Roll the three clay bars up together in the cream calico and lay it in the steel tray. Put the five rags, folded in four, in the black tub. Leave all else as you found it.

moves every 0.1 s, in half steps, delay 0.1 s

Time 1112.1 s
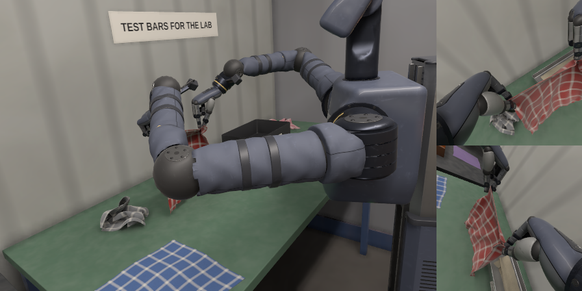C518 R481566520483598495405483473000t515541626i516556627m506545563r490543556l478542551e581521571 L453566481503596527571517431000t514458626i516445627m506455563r490457556l478458551e482550376

R527530480 L527530480499500498500
R532534476500500497500 L532532476
R534534475 L535534474497500500500
R536534475500500497500 L535534474496500498500
R535534476501500494500 L532534476498500497500
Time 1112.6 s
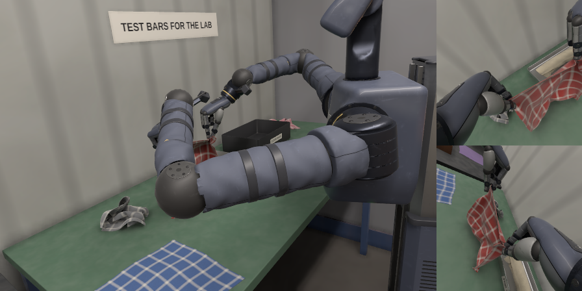C518 R489574514485599496405484473000t515541626i516556627m506545563r490543556l478542551e583523572 L461574475503597525571516431000t514458626i516445627m506455563r490457556l478458551e483555369

R532536476501500494500 L530536477496502495500
R529536476502500493500 L530538477496502495500e508510477
R532540476502500493500e491492494 L532538476495500494500
R532540476502500493500e491486494 L532538476494500495500
R534538475503500490500e485494496 L532540476492500493500
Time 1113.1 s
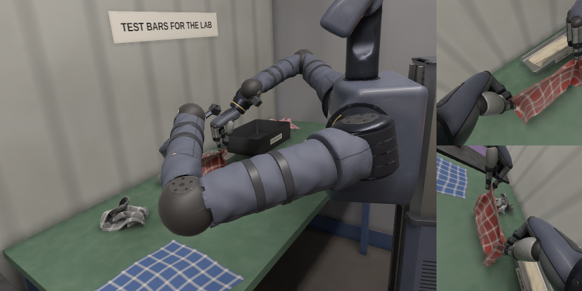C518 R498585508490599497404490473000t515541626i516556627m506545563r490543556l478542551e583523572 L470585469507597522571510431000t514458626i516445627m506455563r490457556l478458551e485558362

R532538476503500490500e479502496 L530540477494500492500
R529538478503500490500e481490494 L527536480494500492500
R526534481503500490500e477482490 L526534481494500495500
R521526484502500493500e481486492 L522528483495500496500
R516520488502500496500e486494495 L516518488496500495500
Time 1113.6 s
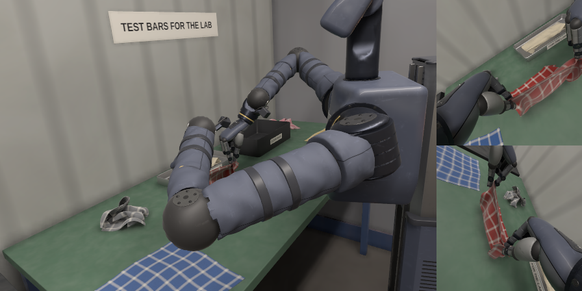C518 R506594502499600500404499473000t515541626i516556627m506545563r490543556l478542551e578521570 L478595463513598516572502430000t514458626i516445627m506455563r490457556l478458551e487562358

R510512493 L508510494
hold
hold
hold
hold
hold
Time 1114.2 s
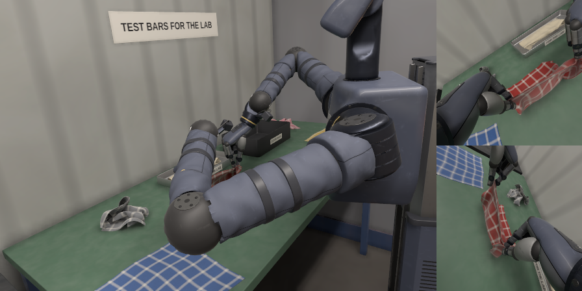C518 R508597501500600500404500473000t515541626i516556627m506545563r490543556l478542551e576520569 L479597462515598515572500430000t514458626i516445627m506455563r490457556l478458551e488563357

hold
hold
hold
hold
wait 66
R494508505498498497500 L495508504496500498500
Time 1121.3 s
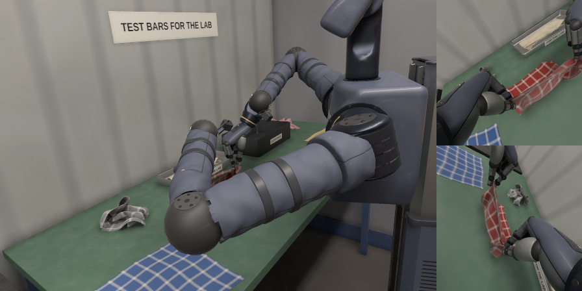C518 R508597501500600500404500473000t515541626i516556627m506545563r490543556l478542551e576520569 L479597462515598515572500430000t514458626i516445627m506455563r490457556l478458551e488563357

R487516510495498494500 L490516507491500494500
R482522513493496490500e488492494 L484522509488500491500
R478526514493496490500e482482489 L481526512487500490500
R476528515493496490500e479486488 L480528513486500488500
R476528515493496490500 L480528513486500488500
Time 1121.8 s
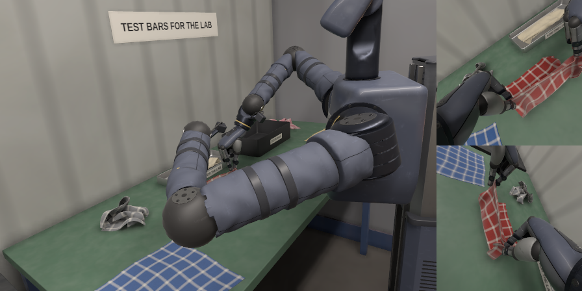C518 R504601503506600496405504470000t515541626i516556627m506545563r490543556l478542551e573519568 L477601464520598507571490431000t514458626i516445627m506455563r490457556l478458551e486563362

R476528515493496490500 L481526514486500491500
R479526516493498490500 L481526514486502491500
R481524514493498490500 L482524513488502491500
R481522514494496492500 L482522513490500493500
R482522513492496493500e483510498 L482520513490500493500
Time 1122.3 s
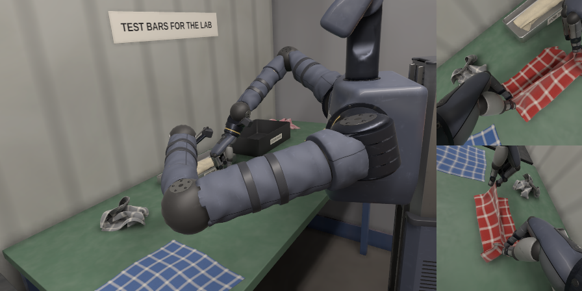C518 R499608507516598489406511467000t515541626i516556627m506545563r490543556l478542551e567519566 L472608467530595494569474432000t514458626i516445627m506455563r490457556l478458551e484564373

R482520513492496493500e482508496 L482520513490500493500
R481520514495498494500 L482520513490500493500
R482520513495498494500 L482520513491500494500
R485520514495496494500 L482518513492502496500
R487518512495496494500e490522503 L484518512492502496500
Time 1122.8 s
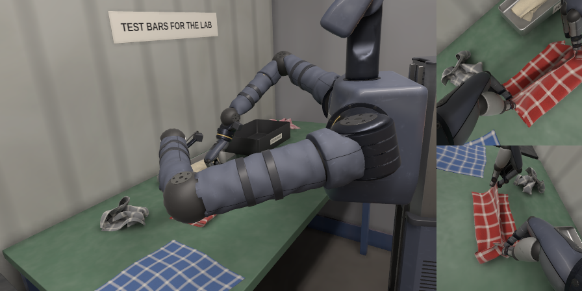C518 R494614510522596484408515463000t515541626i516556627m506545563r490543556l478542551e562524566 L467614470537592485567463435000t514458626i516445627m506455563r490457556l478458551e483564382

R487516510494496495500e486516498 L484520512494500495500
R488516507494496495500e486514498 L483520510494500495500
R490516507495498496500e482508493 L483522510494500495500
R489516508496498495500e479498488 L484520512496500495500
R492514509496498495500e482496489 L487516510498500497500
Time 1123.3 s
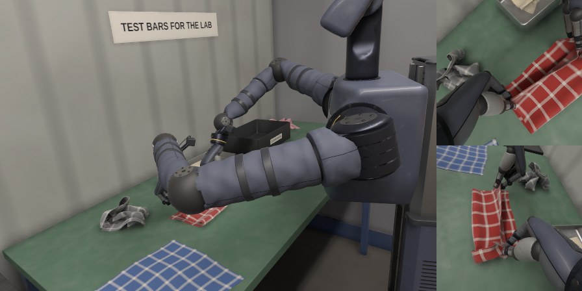C518 R491619513528594479410518459000t515541626i516556627m506545563r490543556l478542551e558528566 L463619473541589479564455437000t514458626i516445627m506455563r490457556l478458551e483565391

R494510505498498497500e486494491 L489512506499500498500
Re491496494
hold
L500500500
L500500500
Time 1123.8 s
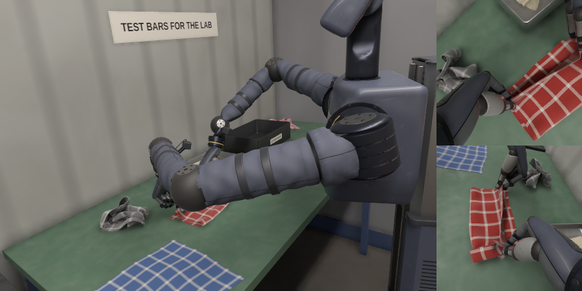C518 R489621514530593478411519458000t515541626i516556627m506545563r490543556l478542551e555528564 L461622475543588478563453438000t514458626i516445627m506455563r490457556l478458551e484566395

hold
hold
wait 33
R510486493504494505500 L508484494506498505500
R518472487508488511500 L518468487513498510500
R523460480510484517500 L526454481519498516500
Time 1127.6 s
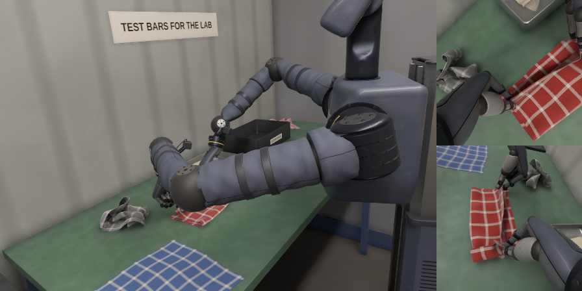C518 R490620513530593479412518456000t515541626i516556627m506545563r490543556l478542551e556527564 L461621475542589480564455438000t514457626i516445627m506455563r490457556l478458551e484566393

R526454478512480519500 L529448478523500518500
R522452483510480517500 L524448482520500517500e501488434
R516452488509480516500 L519448488518500514500i503519493e500480453
R508452494508478514500e527478502 L509448496514500512500
R502450499506478511500e526492508 L503450500510500510500
